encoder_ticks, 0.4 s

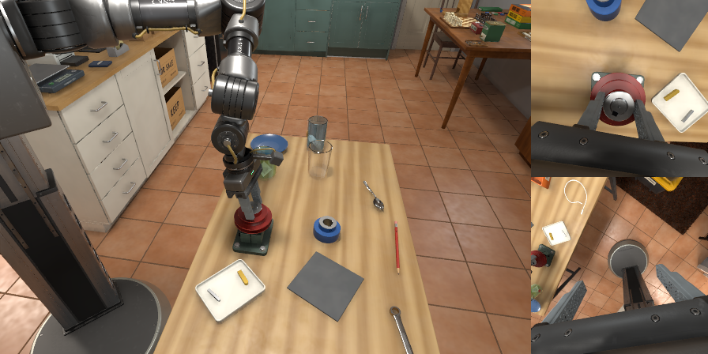R joints 151 -5 -117 105 -39 50 -151, 385 33 473, 0 0 -100, 0 -100 0, 110. L joints 96 73 -125 116 -59 -22 -15, 398 504 107, 17 12 -98, 59 -80 0, 46. Torso joints 867. Camera 876 211 648, -64 44 -62, 57 82 -1
3767,1992,717,3240,1610,2621,329,110,3140,2883,625,3370,1372,1792,1879,46,867

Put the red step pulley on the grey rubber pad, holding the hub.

3768,1993,718,3243,1610,2620,331,110,3157,2890,632,3385,1348,1798,1890,30,867
